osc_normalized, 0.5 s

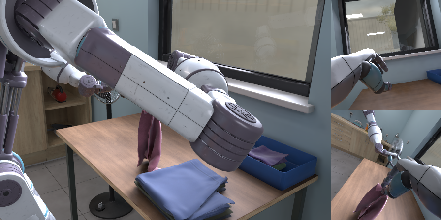R 436 -23 257, -5 26 -96, 19 95 25, 0, tips 21 44 154, 31 63 155, 5 62 154. L 590 325 199, 67 -42 -62, -72 -15 -67, 41, tips 21 -28 153, 30 -89 155, 6 -89 154. Base. Camera -205 -988 619, 56 77 -31, 81 -59 2

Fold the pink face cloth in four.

[0.212, 0.081, 0.279, 0.030, 0.161, -0.201, 1.00, 0.000, 0.000, 0.000, 0.000, 0.000, 0.000, 0.000, 0.000, 0.000, 0.004, -0.020, 0.084, -0.396, 0.049, -0.058, 0.31, 0.000, 0.000, 0.000, 0.000, 0.000, 0.000, 0.000, 0.000, 0.000, 0.000, 0.000, 0.000]
